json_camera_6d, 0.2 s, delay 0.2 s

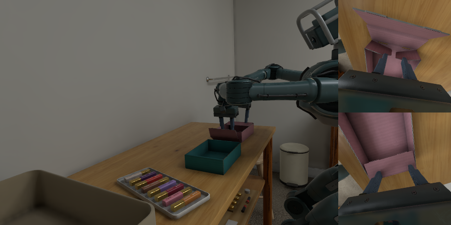R 392 40 1266, -1 98 22, -81 -14 58, 73. L 292 84 1124, 16 94 30, -82 -4 58, 39. Base. Camera 1113, -7 -99 -15
{"right": {"position": [0.392, 0.040, 1.266], "rotation": [-0.593, 0.171, -0.787, -0.805, -0.136, 0.577], "gripper": 0.073}, "left": {"position": [0.292, 0.084, 1.124], "rotation": [-0.553, 0.340, -0.760, -0.817, -0.041, 0.576], "gripper": 0.039}, "base": [0.000, 0.000, 0.000]}

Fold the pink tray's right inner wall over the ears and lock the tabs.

{"right": {"position": [0.393, 0.048, 1.274], "rotation": [-0.649, 0.158, -0.744, -0.729, -0.409, 0.549], "gripper": 0.072}, "left": {"position": [0.293, 0.092, 1.123], "rotation": [-0.551, 0.333, -0.765, -0.817, -0.025, 0.577], "gripper": 0.039}, "base": [0.000, 0.000, 0.000]}
